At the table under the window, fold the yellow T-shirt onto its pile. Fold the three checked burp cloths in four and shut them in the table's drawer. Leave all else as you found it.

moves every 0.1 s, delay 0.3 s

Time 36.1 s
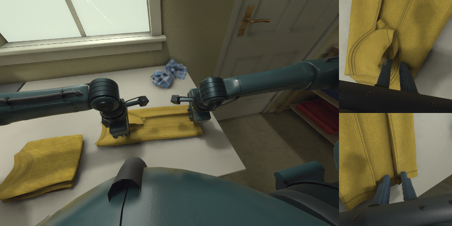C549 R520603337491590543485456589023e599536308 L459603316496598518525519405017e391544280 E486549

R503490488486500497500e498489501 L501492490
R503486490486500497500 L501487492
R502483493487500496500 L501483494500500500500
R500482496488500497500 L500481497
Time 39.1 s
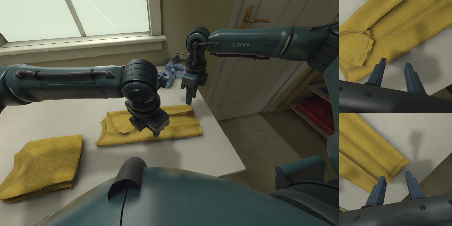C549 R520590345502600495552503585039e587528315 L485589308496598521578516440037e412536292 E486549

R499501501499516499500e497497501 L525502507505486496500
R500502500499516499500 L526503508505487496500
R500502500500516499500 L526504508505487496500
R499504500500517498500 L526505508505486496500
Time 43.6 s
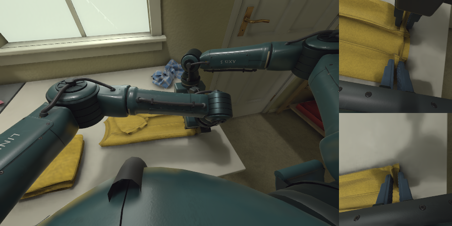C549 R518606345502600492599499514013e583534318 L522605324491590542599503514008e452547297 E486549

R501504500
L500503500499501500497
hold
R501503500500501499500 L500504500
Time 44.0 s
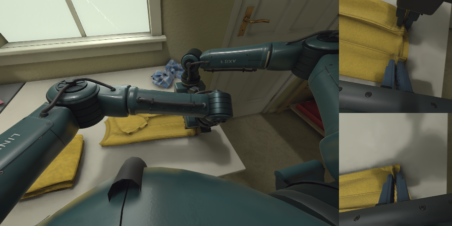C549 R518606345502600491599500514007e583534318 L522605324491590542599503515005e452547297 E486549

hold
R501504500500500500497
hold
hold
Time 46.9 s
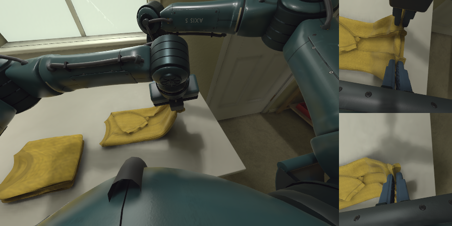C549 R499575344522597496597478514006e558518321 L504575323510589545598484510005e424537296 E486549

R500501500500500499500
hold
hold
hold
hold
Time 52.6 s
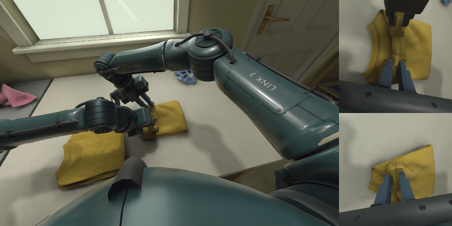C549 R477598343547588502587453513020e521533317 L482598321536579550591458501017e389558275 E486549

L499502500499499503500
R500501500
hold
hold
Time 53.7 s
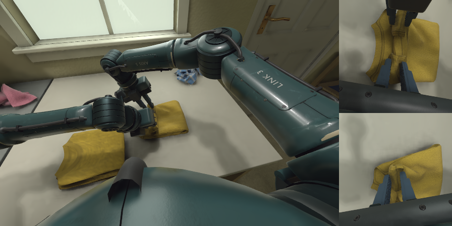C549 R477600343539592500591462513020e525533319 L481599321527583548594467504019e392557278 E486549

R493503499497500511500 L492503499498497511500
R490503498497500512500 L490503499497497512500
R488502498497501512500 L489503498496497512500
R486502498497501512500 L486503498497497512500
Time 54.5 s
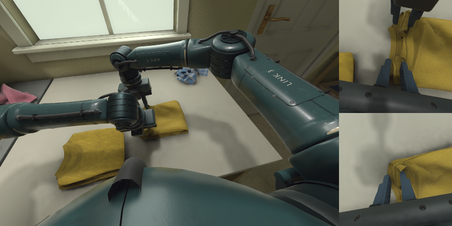C549 R470602342512599493598489514020e533535321 L474602320500590543599494512019e399553284 E486549

R487486498 L487486498
R492482499 L493482499
R496480500 L496480500
R499481501 L499481500
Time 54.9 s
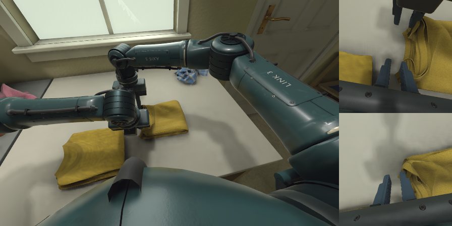C549 R462600340502600491599499514020e533536321 L466599319491590542599504514019e398548284 E486549

R500482500 L500482500
R500485500 L500485500
R500489500 L500490500
L500495500
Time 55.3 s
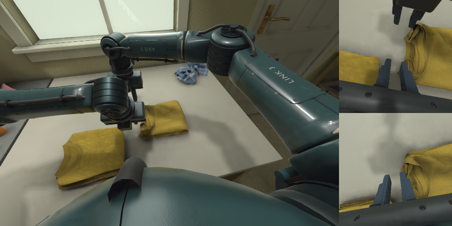C549 R461592340502600491599499514020e531532321 L465591319491590542599504514019e396545283 E486549

hold
R500500500 L500500500
hold
hold
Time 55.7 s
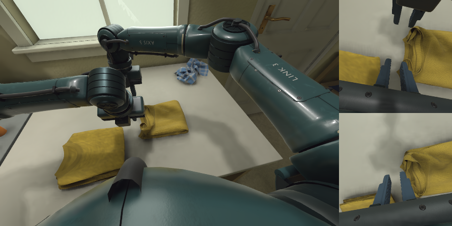C549 R461588340502600491599499514020e531530320 L465587319490590542599504514019e396542283 E486549

hold
R508500503499500501493 L503500503499500500493
R517500507499501502500 L507501505
R527500510498501503493 L511502508
R532500511497500503495 L513503511500500500495
R535500511496500503500 L515503512
R535500510496501503497 L516504513500500500497
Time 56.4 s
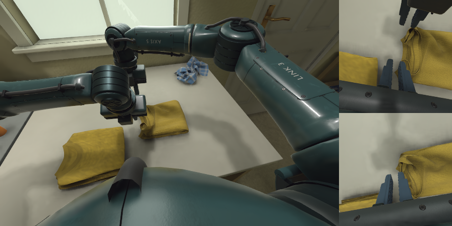C549 R465588342500600491599501513012e535530321 L467588320490591541599504514012e397542284 E486549

R535500510496501505500 L517505514e516500509
R536502509496501508500 L519506516e519498510
R538505507496501510500 L521507518
R539508505495500512500 L522508519
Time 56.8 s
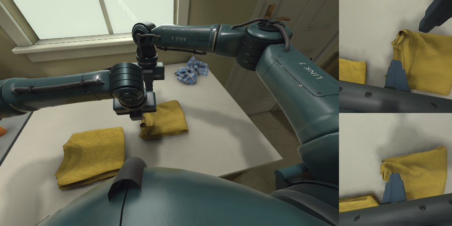C549 R480588347495599485599507512000e550531323 L473589325490591540599504514000e404543288 E486549

R534509502495500513500 L520509517
R527513499495501511500 L517512514
R517517497497501507500 L511516508
R509521496e511508496 L506519503
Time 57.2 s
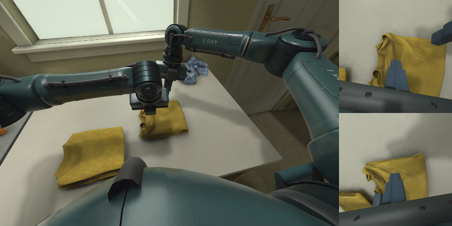C549 R496590350479596479597524511000e569535322 L482592333490591540599504514000e413543292 E486549

R504520496 L503518501
R502516497500500500500 L502514500
R502509498 L500508499
R501503499
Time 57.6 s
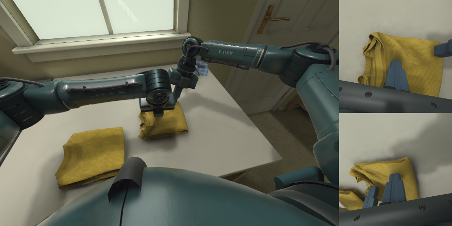C549 R502598348471593476594532509000e581541318 L486600336490591540599504514000e419547294 E486549

R500500500 L500500500
hold
hold
hold
hold
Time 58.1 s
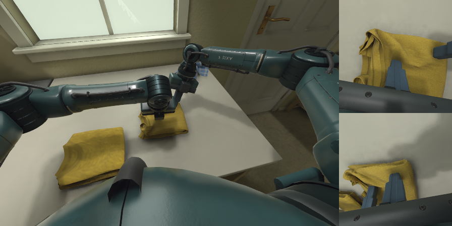C549 R503601348470592476594533509000e581543318 L487603336490591541599504514000e419549294 E486549

R500501500
R499502500
R499503499
hold
R500502499
hold
R499502500
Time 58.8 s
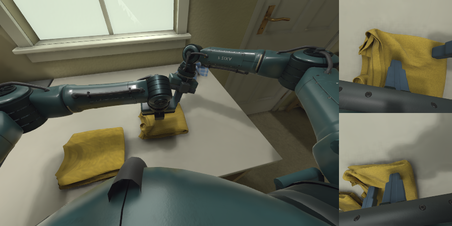C549 R503602348470593476594532509000e581543318 L487603336490591541599504514000e419549294 E486549

R499502500
R499502499
R499502499
hold
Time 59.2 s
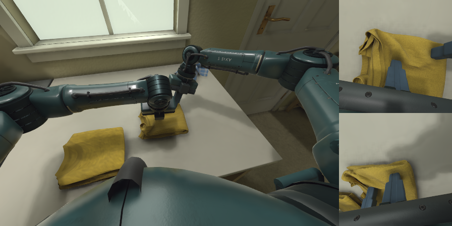C549 R502602347470593476594532509000e581543318 L487603336490591541599504514000e419549294 E486549

R500502500
hold
R500501500
hold
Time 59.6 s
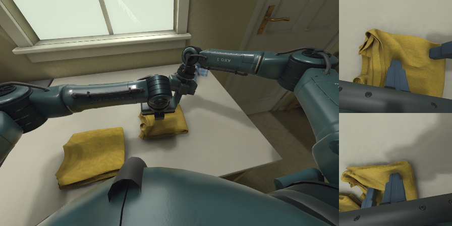C549 R502603347470593476594532509000e581544318 L487603336490591541599504514000e419549294 E486549

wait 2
R499501499
hold
R500502500
R500502500
hold
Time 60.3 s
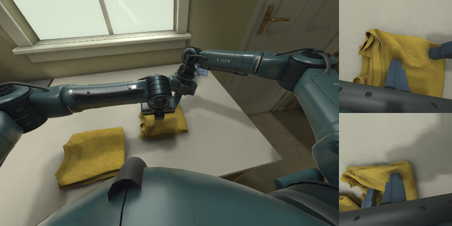C549 R502603347470593476594532509000e581544318 L487603336490591541599504514000e419549294 E486549

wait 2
L496501500
L492501499
R499502499 L488502498501500499500
L486503498
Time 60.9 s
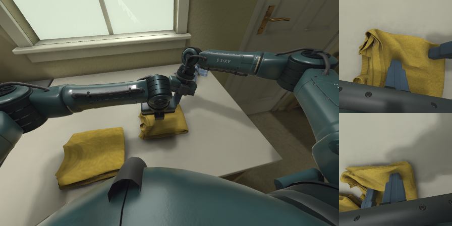C549 R502604347470593476594532509000e581544318 L486603336490591541599504514000e419549294 E486549

L485503497
R500501500 L485503497
L484502497
R500502500 L484502498
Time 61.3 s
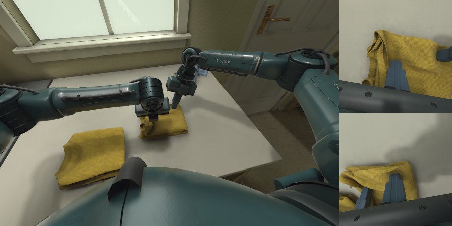C549 R502604347470593476594532509000e581544318 L481603335491591542599503514000e414550292 E486549

L484501498
L484500497
L484500497e485496493
L484500498
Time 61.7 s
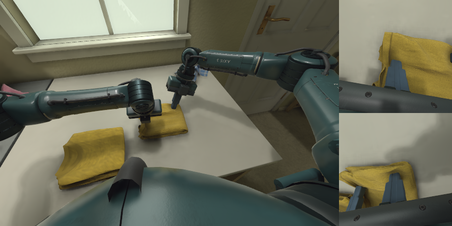C549 R502604347470593476594533509000e581544318 L475604334491591541599503514000e408551290 E486549

L484500498
L485500497
L486496497
L488492497
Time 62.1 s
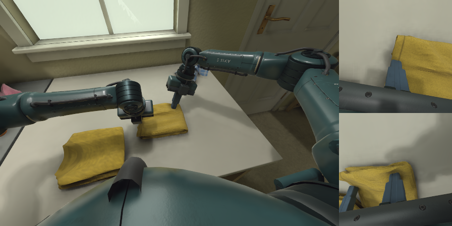C549 R502603347470593476594533509000e581544318 L468604333491591542599503514000e402549287 E486549

L492488498
L496486499
L500485500
L502486499
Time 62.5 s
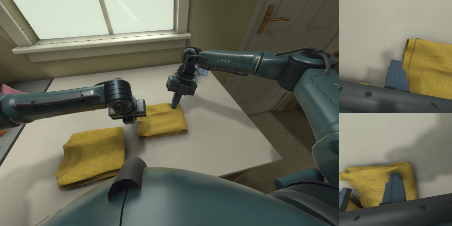C549 R502603347470593476594533509000e581544318 L462602332491591541599503514000e397548284 E486549

L502486498
L502487497
L502490498
L502493499
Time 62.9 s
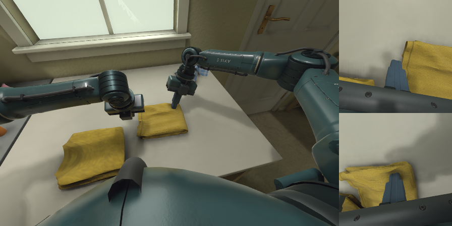C549 R502603347470593476594533509000e581544318 L462595331491591542599503514000e396545283 E486549

hold
L501499500
hold
hold
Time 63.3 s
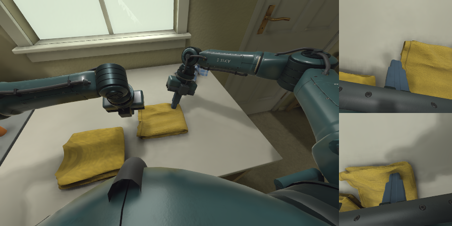C549 R502603347470593476594533509000e581544318 L463591330491591541599503514000e396543284 E486549

hold
hold
hold
L500501500
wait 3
R503494501501500498540 L510499501499500501540e510496507
R507485503502500496500 L521498501497500501540e521493514
R512475507503499494500 L531498502495500502540
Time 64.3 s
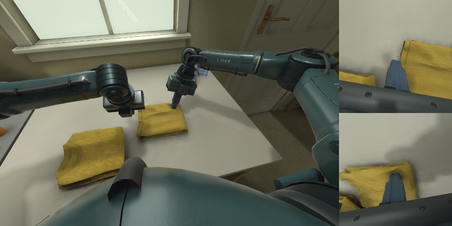C549 R502603347470593476594533509000e581544318 L463591330491591541599503514000e396543284 E486549

R516471508503499493500 L536498502494499502537
R518474509504497493500 L536498503495499502500
R521483508504494494500 L533499503495499502500
R524490507505490495500 L531500504495499501500
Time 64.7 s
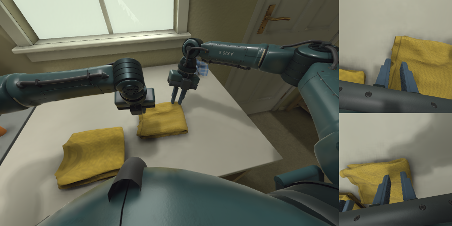C549 R505596349477595479596526511026e581540318 L473591331489592537599506514025e404541289 E486549

R527493506506487496500 L530501504496499501500
R531494505506485497500 L529502504496500501500
R533494504506484497500 L527502505496500501500
R535495502506484497500 L525502505497499501500
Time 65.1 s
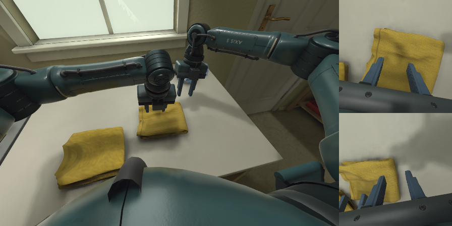C549 R515589352487598484596517522040e583535317 L487590332486595529598510515048e420541295 E486549

R535496501505484497500 L524502505497499501500
R535497501505484497500 L521503504496499501500
R533497501506484497500e523496484 L518503503496499501500
R530497500506485498500e520496485 L513503502497499501500
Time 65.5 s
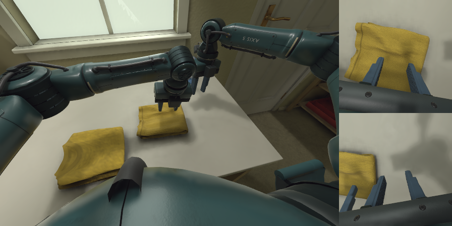C549 R529587353494599491589510545040e592533313 L498591334484596524598512516048e434542297 E486549

R527498500505485498500 L509504501497499501500
R524499500503484498500 L506506501
R522498500501483499500 L505506501
R520497499500483500500 L504508501
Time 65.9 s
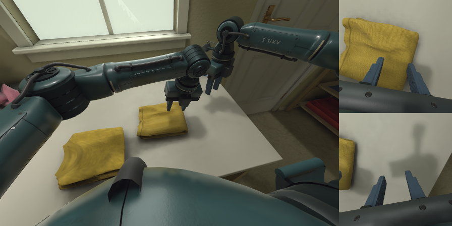C549 R543586353499600498576502565040e601532307 L505593335482597518598515516048e444542298 E486549

R519498499499483500500 L503510500
R518499498499483500500 L503513500e501503499
R517499498500484500500 L502514500
R514499498500485500500 L502513500
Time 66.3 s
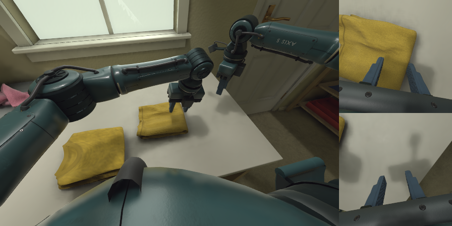C549 R552585353500600500558500581040e606532301 L507596335482597517597515516048e447544297 E486549

R511499498500487500500 L501512500
R508500499500490500500 L500510500
R506500499500493500500 L500507500
hold
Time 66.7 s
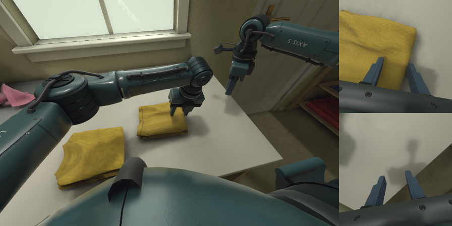C549 R559584352500600500538500593040e610533297 L508601335482597517597516516048e448546297 E486549

hold
hold
L500501500
L499502501
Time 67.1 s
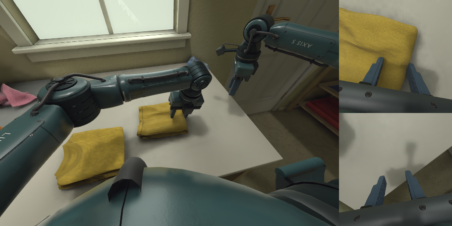C549 R561584352500600500530500595040e612533296 L508604335482597517597515516048e449547297 E486549

L499503501
L499503501
L499503500
L499504501
hold
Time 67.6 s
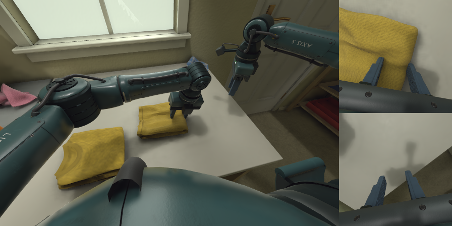C549 R561584352500600500530500595040e612533296 L508604335482597517597515516048e449548297 E486549

hold
hold
hold
hold
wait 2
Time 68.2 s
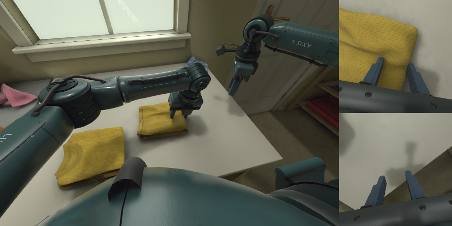C549 R561584352500600500530500595040e612533296 L508605336482597517598515516048e448548297 E486549

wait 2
L499503500500500500490
L499503500500500500490
L499503500500500501490
L500503500500500501490
L500503500500500500490
L500503500500500500490
hold
